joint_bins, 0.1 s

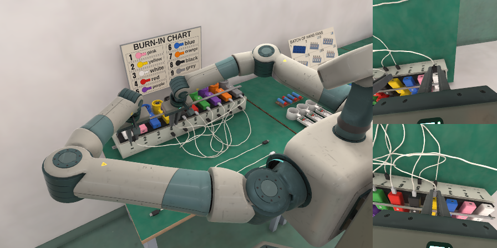R joints 102 -9 -107 71 -95 72 -99, 700 169 930, 39 0 -92, -1 100 0, 12. L joints 112 61 -111 109 -98 70 -129, 654 379 971, 39 0 -92, -1 100 0, 16. Torso joints 645. Base. Camera -161 535 1657, 70 -35 -62, -49 -87 -5

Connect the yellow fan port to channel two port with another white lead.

128 128 128 126 128 128 126 0 128 128 128 128 128 128 128 0 128 128 128 128
